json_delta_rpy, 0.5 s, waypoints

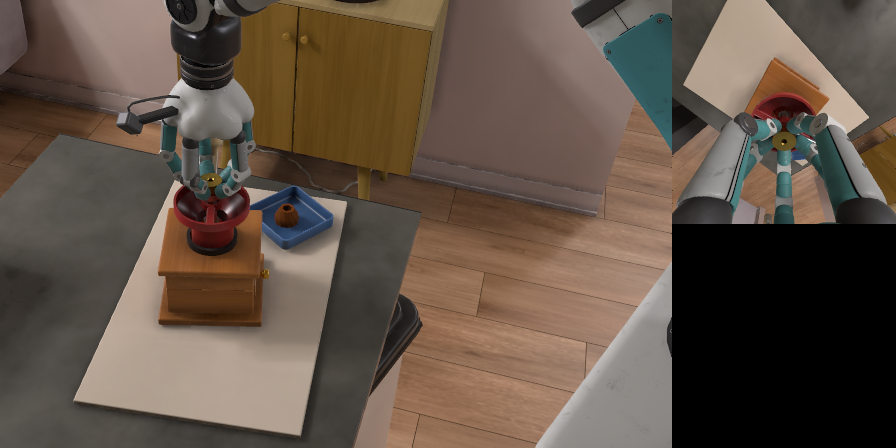R 685 51 201, 0 0 -100, 32 -95 0, 23, tips 0 -19 146, 18 -6 146, 11 16 146, -12 16 147, -18 -6 146. Camera 68 660 868, 43 -63 -65, -78 -62 7

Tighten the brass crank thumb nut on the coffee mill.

{"arm": {"position": {"x": -0.1, "y": -0.2, "z": -1.1}, "rotation": {"roll": 0.0, "pitch": 0.0, "yaw": -13.0}, "grip": 0.05, "thumb": {"thumb_x": 0.0, "thumb_y": 8.0, "thumb_z": -4.0}, "index": {"index_x": -10.7, "index_y": 4.4, "index_z": -5.7}, "middle": {"middle_x": -6.9, "middle_y": -9.2, "middle_z": -5.2}, "ring": {"ring_x": 7.4, "ring_y": -11.0, "ring_z": -6.4}, "little": {"little_x": 9.9, "little_y": 3.1, "little_z": -5.1}}}
